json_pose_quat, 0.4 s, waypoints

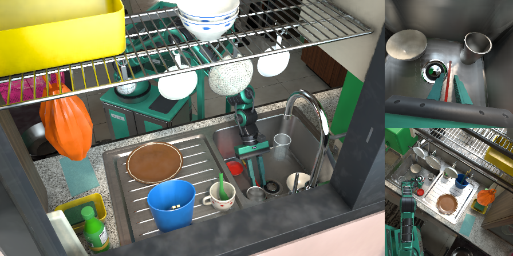R 483 673 709, 39 40 -83, 71 -70 0, 30. Camera 1413 881 1835, -66 -35 -66, -45 89 -3
{"arm": {"position": [0.483, 0.673, 0.709], "rotation": [0.113, -0.883, -0.368, -0.267], "gripper": 0.030}}

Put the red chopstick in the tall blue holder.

{"arm": {"position": [0.483, 0.672, 0.709], "gripper": 0.000}}
